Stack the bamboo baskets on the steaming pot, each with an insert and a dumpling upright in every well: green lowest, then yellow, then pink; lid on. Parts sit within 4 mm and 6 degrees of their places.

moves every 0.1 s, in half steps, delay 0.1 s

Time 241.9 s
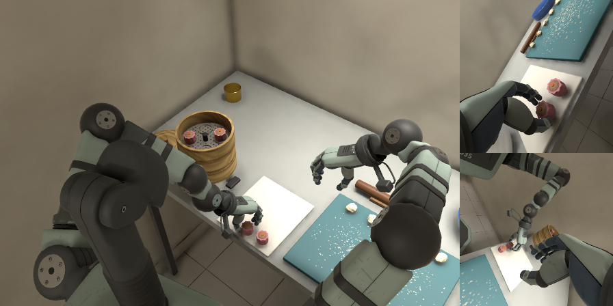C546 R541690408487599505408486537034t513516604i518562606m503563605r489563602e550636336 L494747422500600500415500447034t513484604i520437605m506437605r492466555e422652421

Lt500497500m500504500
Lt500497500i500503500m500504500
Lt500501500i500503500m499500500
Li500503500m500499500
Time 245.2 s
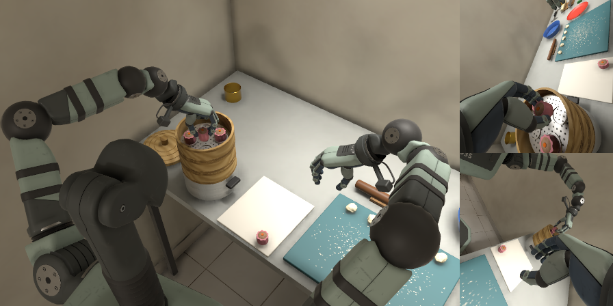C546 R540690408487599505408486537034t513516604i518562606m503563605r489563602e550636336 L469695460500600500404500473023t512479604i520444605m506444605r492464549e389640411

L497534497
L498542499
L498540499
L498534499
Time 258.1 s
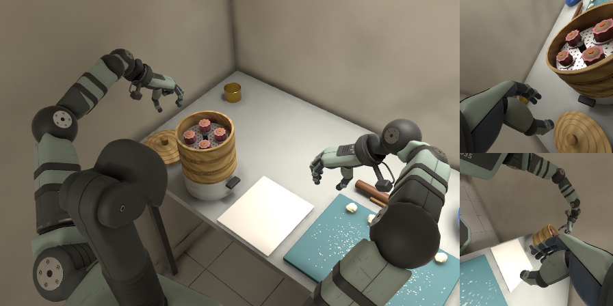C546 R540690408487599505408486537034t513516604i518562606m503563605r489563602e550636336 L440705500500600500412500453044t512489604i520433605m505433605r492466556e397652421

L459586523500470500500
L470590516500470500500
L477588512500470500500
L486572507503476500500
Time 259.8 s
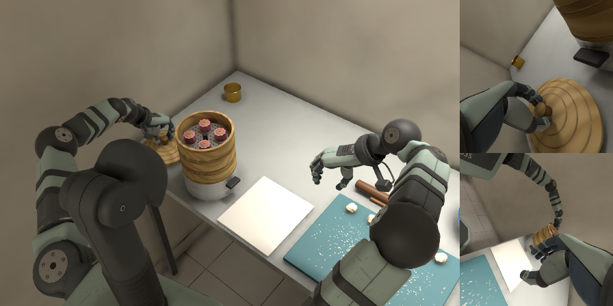C546 R540690408487599505408486537034t513516604i518562606m503563605r489563602e550636336 L430743506500600500433500426030t513482605i520440605m505440605r492466556e389670426

Lt500496500i500505500m500505500
Lt500496500i500505500m500505500
Lt500495500i500505500m500505500
Lt500495500i500505500m500505500
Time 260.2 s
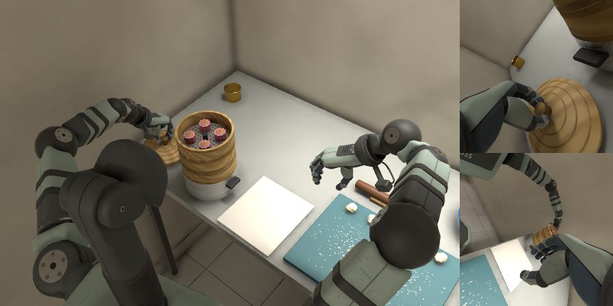C546 R540690408487599505408486537034t513516604i518562606m503563605r489563602e550636336 L430743506500600500433500426020t513478605i520446605m505446605r492466556e389670426

Lt500500499i500501500m500505500
Lt500497499i500502499m500501499
L500494497t500492498i499504499m500502498r500500499
L500478497t501486497i499505499m500503498r500500497
L500458497t501489498
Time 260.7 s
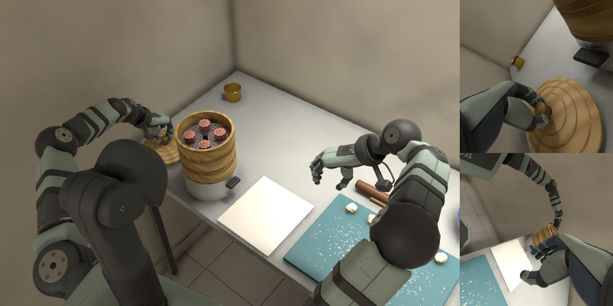C546 R540690408487599505408486537034t513516604i518562606m503563605r489563602e550636336 L430743506500600500433500426017t513478604i520448605m505449605r492466556e389670426

L501434496i499506498m500504498
L501414496m500505498r500500498
L501398498t501489497i499507498m500506498r500500498
L501392498t502487496i499507498m500506498r500500498
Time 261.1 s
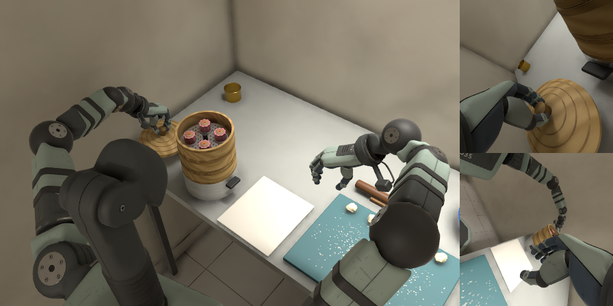C546 R540690408487599505408486537034t513516604i518562606m503563605r489563602e550636336 L430730506500600500433500426016t512476605i520448606m505449605r492466552e389663424

L503390497r500500498
L505390494r500500498
L513392488r500500498
L524394481
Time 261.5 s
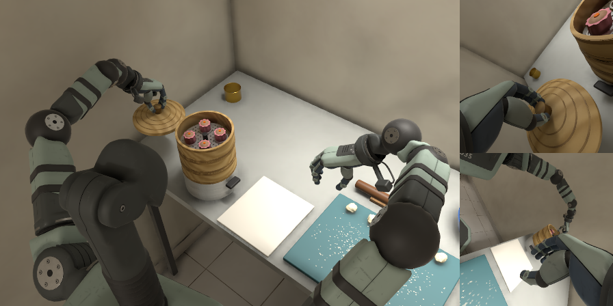C546 R540690408487599505408486537034t513516604i518562606m503563605r489563602e550636336 L431707506500600500433500426015t513476604i521448606m505449605r492466550e393653421

L538402472e540466487
L551412465r499499499
L566430454
L577448447
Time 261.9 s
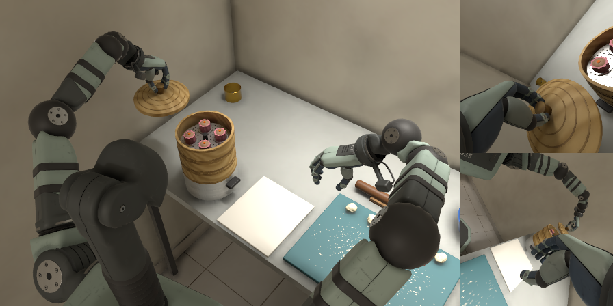C546 R540690408487599505408486537034t513516604i518562606m503563605r489563602e550636336 L439686501500600500433500426015t513476604i521448606m505449605r492466548e400644417

L584470443
L586488439i498508497r500499499
L582506444
L571520451
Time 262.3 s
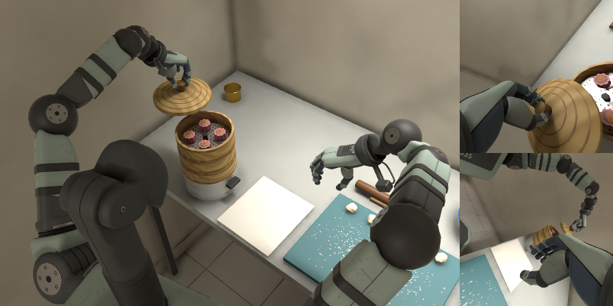C546 R540690408487599505408486537034t513516604i518562606m503563605r489563602e550636336 L456679489500600500433500426015t513476604i521448606m505449605r491465548e404637412

L554524462
L536520473
L516512485
hold
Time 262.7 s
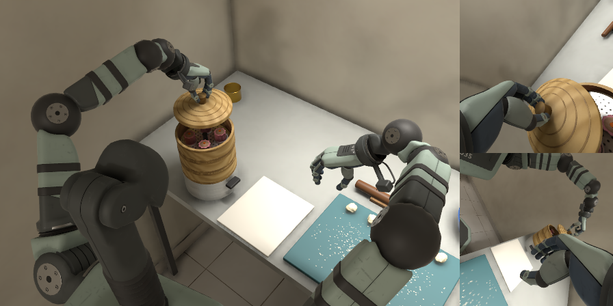C546 R541690408487599505408486537034t513516604i518562606m503563605r489563602e550636336 L469684481500600500433500426015t513476604i520448605m505449605r491464547e405636412

hold
L498498499
hold
L500498497
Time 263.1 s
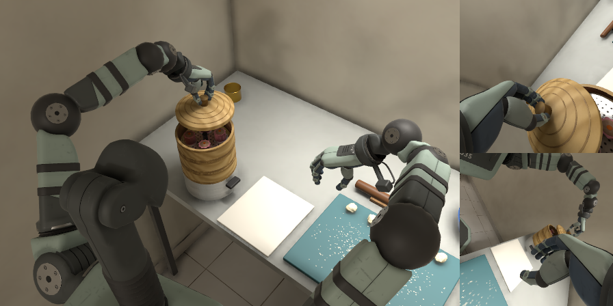C546 R540690408487599505408486537034t513516604i518562606m503563605r489563602e550636336 L469684481500600500433500426015t513476604i520448605m505449605r491464547e405637412

hold
hold
L495500478
L494502461500500497500
L492502454
